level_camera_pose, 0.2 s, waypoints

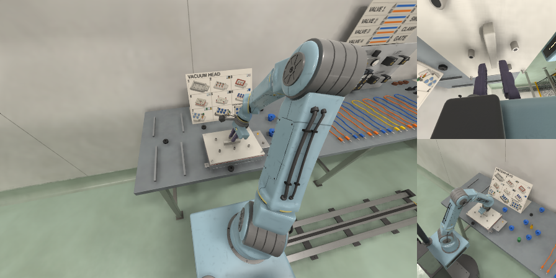R 119 522 483, -33 94 -8, 24 1 -97, 21. Base. Camera 625, 0 75 66, 100 0 0
R530630371467594492524501403021 B500500500

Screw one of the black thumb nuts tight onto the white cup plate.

R525628375472595489537500407021
